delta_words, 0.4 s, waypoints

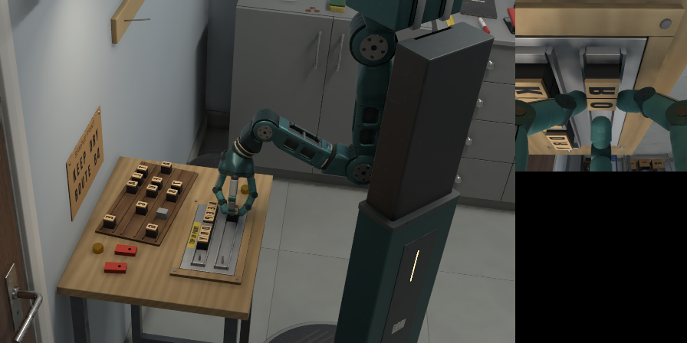R 18 1193 1485, -5 90 -44, 81 -22 -54, 21, tips 0 -22 152, 21 12 152, -9 5 148. Base. Camera 1239, 4 58 81, 100 -7 0

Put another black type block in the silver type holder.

R right 0 open 13t500495500i505503500m490506503 B500500500
